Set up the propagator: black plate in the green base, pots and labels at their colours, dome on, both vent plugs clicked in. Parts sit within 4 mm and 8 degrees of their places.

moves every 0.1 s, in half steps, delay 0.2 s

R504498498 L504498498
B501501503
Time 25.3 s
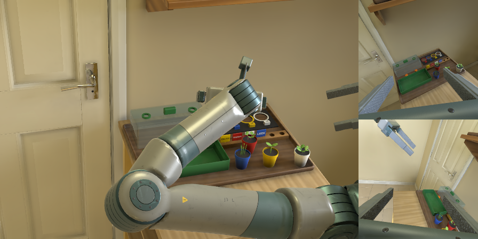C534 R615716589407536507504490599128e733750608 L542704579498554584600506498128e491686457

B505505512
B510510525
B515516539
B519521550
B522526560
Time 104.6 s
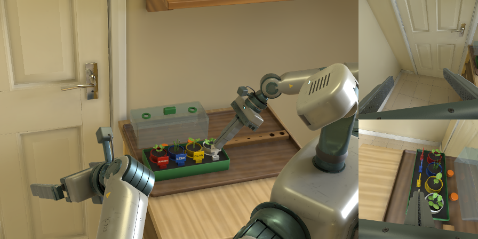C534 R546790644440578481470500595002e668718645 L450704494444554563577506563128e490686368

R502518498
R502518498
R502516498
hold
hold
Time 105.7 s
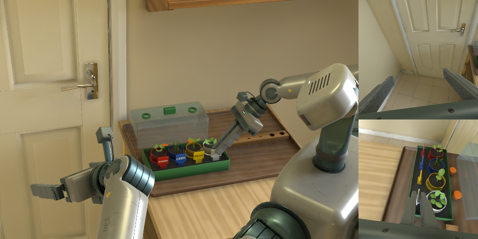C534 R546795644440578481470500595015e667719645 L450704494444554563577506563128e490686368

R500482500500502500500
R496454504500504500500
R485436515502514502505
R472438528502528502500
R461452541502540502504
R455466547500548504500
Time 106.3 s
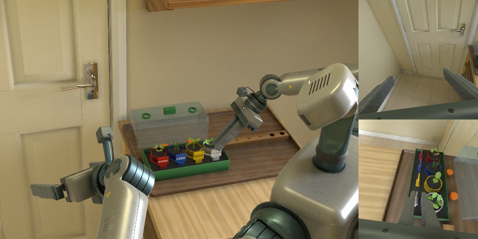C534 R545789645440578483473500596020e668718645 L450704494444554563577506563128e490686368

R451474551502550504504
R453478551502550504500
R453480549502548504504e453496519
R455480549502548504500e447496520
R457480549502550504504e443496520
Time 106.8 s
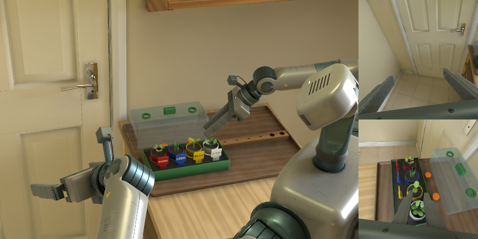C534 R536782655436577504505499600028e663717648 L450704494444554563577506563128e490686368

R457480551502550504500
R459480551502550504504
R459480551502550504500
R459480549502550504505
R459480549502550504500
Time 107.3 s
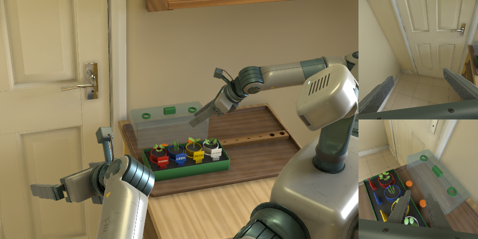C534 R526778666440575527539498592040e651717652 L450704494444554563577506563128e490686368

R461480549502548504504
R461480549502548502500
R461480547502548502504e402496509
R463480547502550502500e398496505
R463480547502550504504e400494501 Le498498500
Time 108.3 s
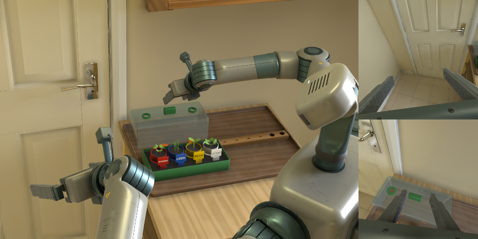C534 R509771687471573562590500543060e613717655 L450704494444554563577506563128e490686368

R496530506
R502518502
hold
hold
hold
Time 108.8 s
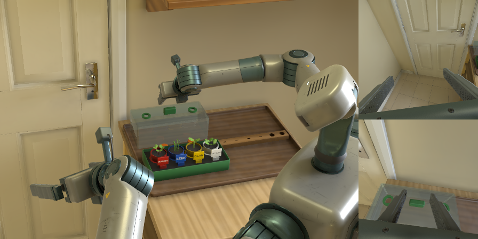C534 R506776691479572566595500530060e605720654 L450704494444554563577506563128e490687368

R500516500
R500532500
R502540500
R502534500
R502526500
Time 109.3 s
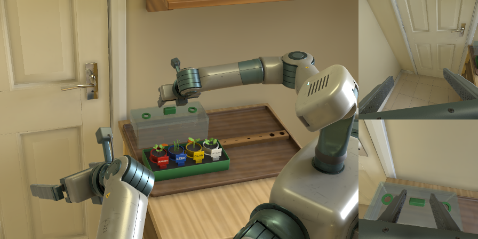C534 R506780691479572566595500530060e604721654 L450704493444554563577506563128e490687368

R502522500
hold
hold
hold
R502498498500500500494
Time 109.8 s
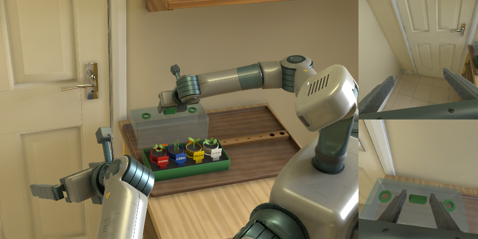C534 R506785691479572566595500530060e604724654 L450704494444554563577506563128e490687368

hold
R502498498500500500494
hold
R502498500500500500494
hold
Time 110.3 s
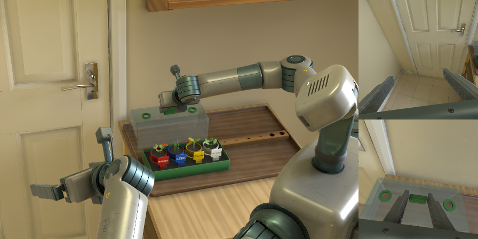C534 R506785691479572566595500530048e604724654 L450704494444554563577506563128e490687368

R502498500500500500494
hold
R502494500
R502474500
R502446498
R504410494e498460502
R507384483e504444504
R516376463
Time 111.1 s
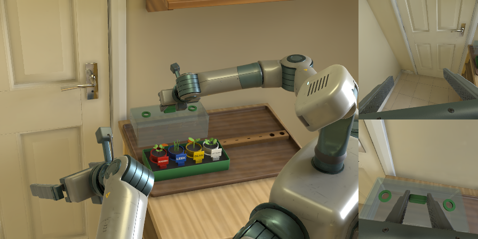C534 R506782691479572566595500530043e604723654 L450704494444554563577506563128e490687368

R522384440
R532410414498502498500
R539438393498502496500
R546468377
R547488371498500496500e490490499
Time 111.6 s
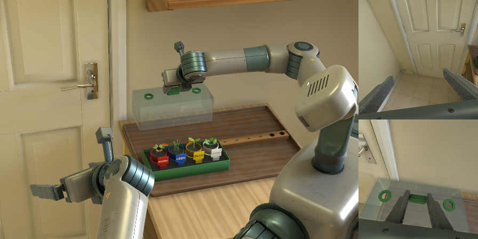C534 R509759682479572566595500530043e606712655 L450704494444554563577506563128e490687368

R548510373496500496500e486498499
R544530381e476494496
R534558408e476498496
R524578438498500498500e478514495
R514574469e488526499
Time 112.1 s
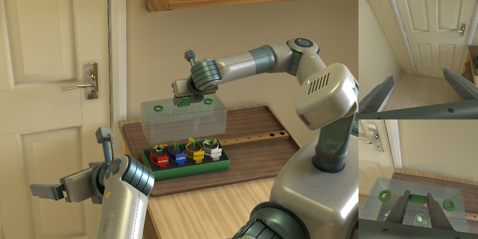C534 R518757656481574565595498530043e604710654 L450704493444554563577506563128e490686368

R507556487e494526500
R504530498
R504514498
hold
hold
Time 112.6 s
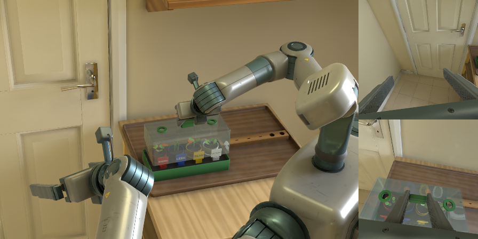C534 R520770649482574564595498530043e602713654 L450704494444554563577506563128e490686368

hold
hold
hold
R502496500
R502496502
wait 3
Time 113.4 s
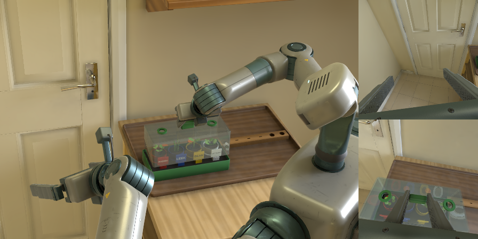C534 R520770649482575564595498530043e602713654 L450704493444554563577506563128e490686368

R504506500
R506514498498500500500
R506518498
R502514500
R498510502
R494508504
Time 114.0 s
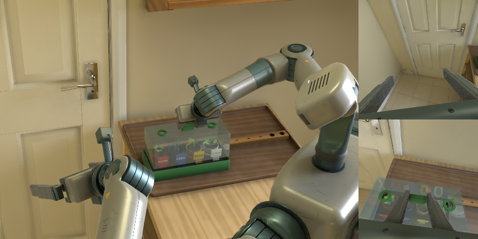C534 R521773649481575563595498530043e603714654 L450704494444554563577506563128e490686368

R494506502
R498506500502500500500
R504506498504500502500
R508506495504500504500
R510506493506500506500
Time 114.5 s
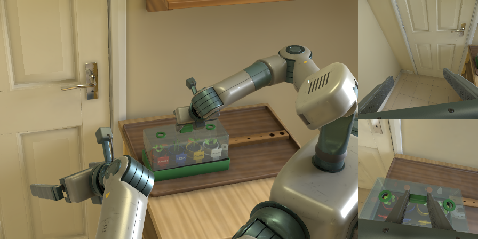C534 R519775649482575564595498530043e602716654 L450704493444554563577506563128e490686368

R512506493504500506500
R510504493504500504500
hold
hold
hold
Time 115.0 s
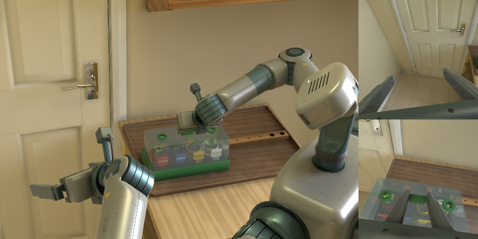C534 R521776648479572566595500530043e602718654 L450704494444554563577506563128e490686368

hold
hold
R502498500500500500517
hold
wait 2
R502484500
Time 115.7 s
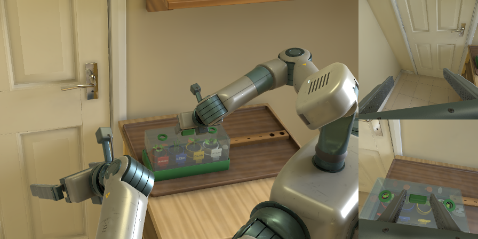C534 R521776648479572566595500530060e602718654 L450704493444554563577506563128e490686368

R502458502500498500500
R501444508500488500497
R501454516500474500500
R504474524500462500500e583478510
R504492528500454500500
R504500530500452500496
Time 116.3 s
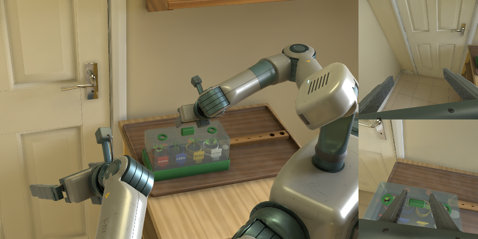C534 R520770649476572565593499535057e606714655 L450704493444554564577506563128e490686368

R502502530498450500500
R502502528498450500500
R504502528498450500500
R504504526500450500496
R504504526500450502500
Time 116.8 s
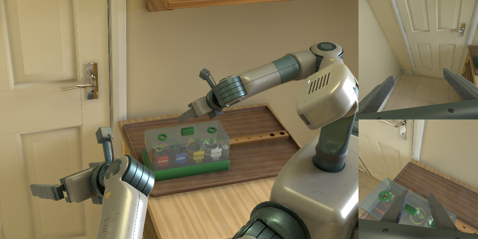C534 R521769655456573553576499565053e627713656 L450704494444554564577506563128e490687368

R504504526500452500500
R506504524498452500500
R506502524498450500496
R506502524500450500500
R508502524500450500500
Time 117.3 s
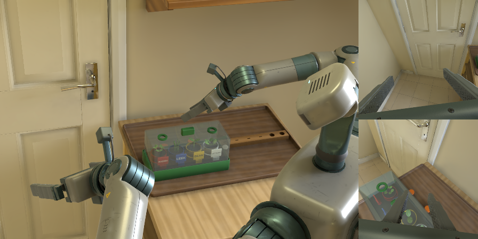C534 R521771661441573533548499588049e645714653 L450704494444554564577506563128e490686368

R508504524500450500500
R508508524500450500496e512496497 Le502496502
R510510525500450502500e498500500
R510516523500452502500e490504501
R512524523500450500500
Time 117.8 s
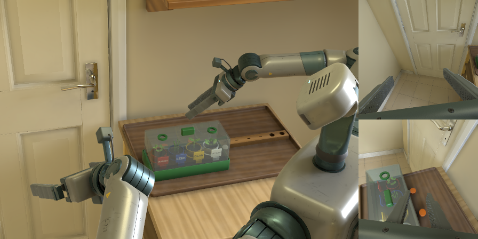C534 R523772666433574509514500599041e652713651 L450704494444554563577506563128e490686368

R509544519500452500497
R509570517500456500500
R507596512500466500500
R507610508
R504602502
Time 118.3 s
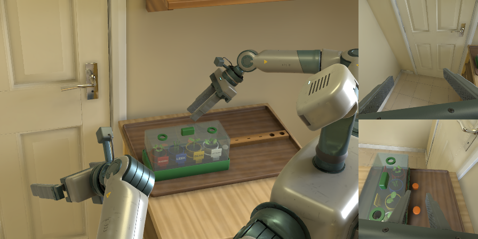C534 R524779671434573485479501598038e648716652 L450704494444554563577506563128e490686368

R504578498
R502548496
hold
hold
hold
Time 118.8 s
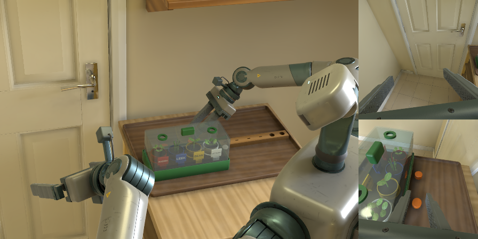C534 R525799672435573479470501596038e643724653 L450704494444554563577506563128e490686368

hold
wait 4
R500514498
R498530498500498502500
R498538498
R500534498
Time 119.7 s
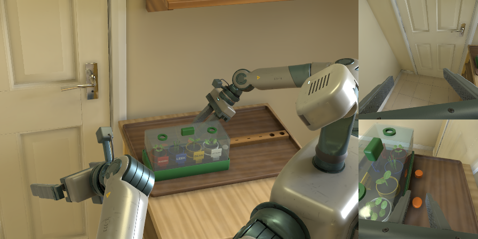C534 R525800672435574480471501596038e643725653 L450704494444554563577506563128e490686368

R500520498
R502516498502500500461
hold
hold
hold
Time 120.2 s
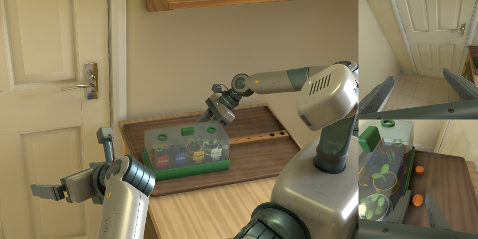C534 R525805672436574479470501595027e641727653 L450704493444553564577506563128e490686368

R498506498
R498486498e506488500
R498458498e508474501
R498414498
R500378494
R495362484
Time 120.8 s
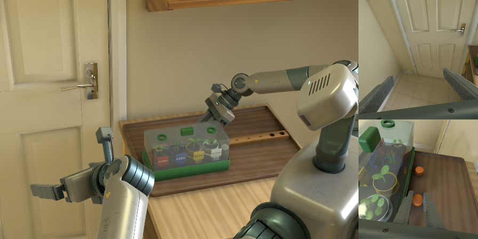C534 R525804672435573479470500595026e642726653 L450704494444554563577506563128e490686368

R484364471
R465380450
R447400429
R432426408
R425448395e445474510
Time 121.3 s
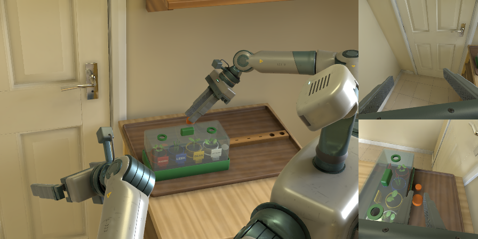C534 R522778668435573480470500595026e645716653 L450704494444554563577506563128e490686368

R420466389e436472508
R420478391
R436498408
R451514431
R473528460
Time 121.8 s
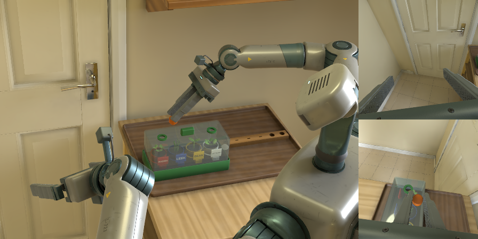C534 R506767648435573480470500595026e634710655 L450704494444554563577506563128e490686368

R489534481
R500524494
R502512498
hold
hold
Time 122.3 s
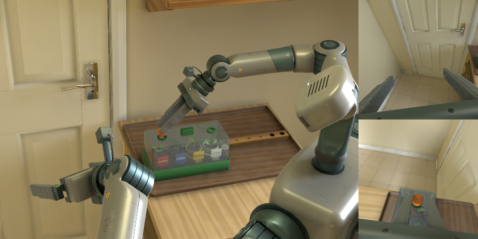C534 R499771639435573480470500595026e627711656 L450704494444554563577506563128e490686368

hold
R502494500498500498500
R502492500496500496500
R502488500496500494500
R502490500498500494500
R502492498498500496500
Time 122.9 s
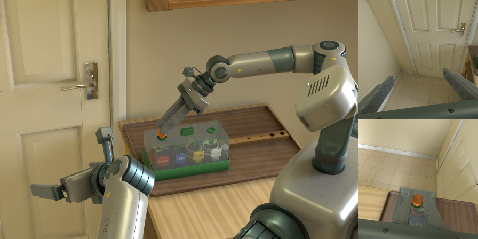C534 R499771639436574479470501595026e627711656 L450704494444554563577506563128e490686368

hold
hold
hold
hold
hold
R502500500
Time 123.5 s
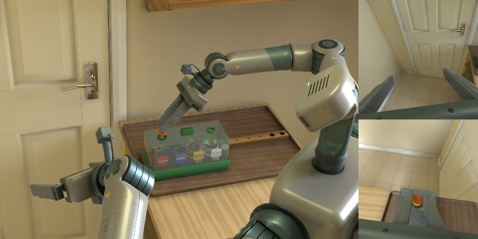C534 R499770639438575477470504595026e626710656 L450704494444554563577506563128e490686368

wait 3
R502504500
R502510500
R502518500
R504522500
R504522500
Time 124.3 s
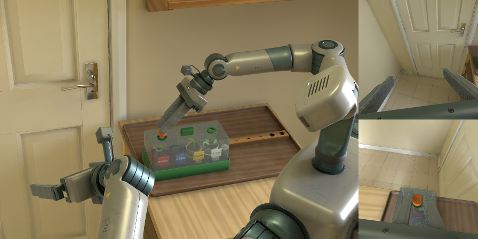C534 R499772639438575477470504595026e626711656 L450704494444554563577506563128e490686368

R504526500
R504530500
R502534500
R502532500
hold
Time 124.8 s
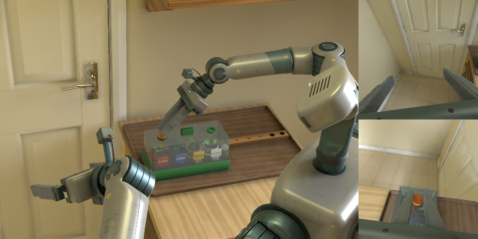C534 R499774639436574478470503595026e626713656 L450704493444553564577506563128e490686368

hold
hold
R502518500
R504510500
R502502500
R502494500e496488500
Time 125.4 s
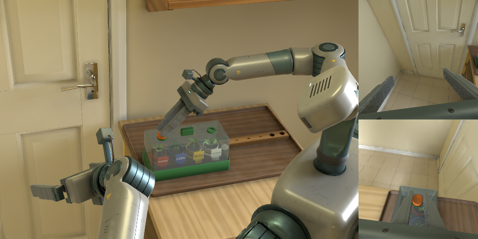C534 R499774639436574478470503595026e626713656 L450704493444554564577506563128e490686368

Re496490500
hold
R504494498
hold
hold
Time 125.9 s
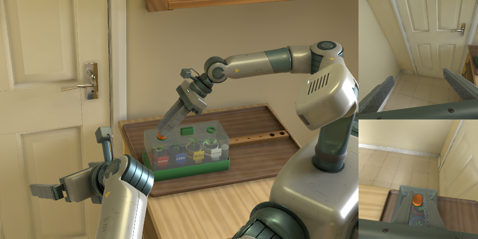C534 R499774639438575477470504595026e626712656 L450704494444554563577506563128e490686368

hold
R502500498
R502504498500500500512
hold
hold
R502500500
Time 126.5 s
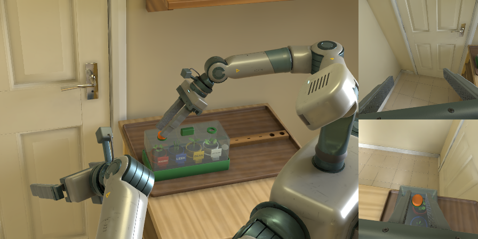C534 R499774639438575478470503595038e626712656 L450704494444554563577506563128e490686368

R502496500
R502474500
R502454504502500498500
R503454518503500492500
R503472538507500483500
R504504562510500473500
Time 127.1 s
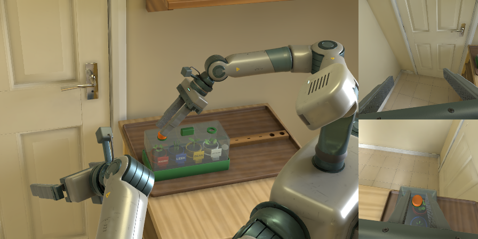C534 R499771639438575478470504595038e626711656 L450704494444554563577506563128e490686368

R504528582516500467500e430474497
R506550594517500461500
R506566594518500463500
R507588576514500469500
R506606554510500477500
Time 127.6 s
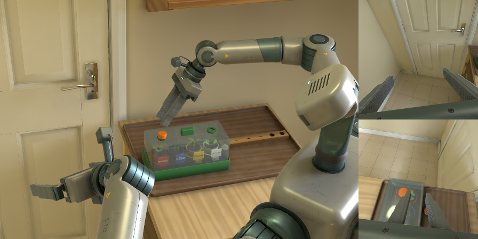C534 R500772652453587484470502595038e616706655 L450704494444554563577506563128e490686368

R504612530507500487500
R511640515
R499506508498500500500e498502500 L497502510
R499508508500500498500
hold
